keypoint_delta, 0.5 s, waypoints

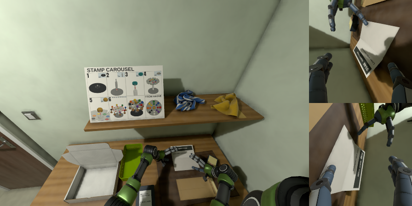R 302 850 386, -72 32 62, -25 -95 20, 126, tips 0 -70 148, 12 74 147, -12 74 147. L 138 838 441, 86 41 30, -39 91 -14, 126, tips 0 75 145, 12 -74 147, -12 -74 147. Base. Camera 940, 0 58 81, 100 0 0

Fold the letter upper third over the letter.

R492503499497498498501497500t500482490i500500500m500500500 L501500499t500500500 B500500500
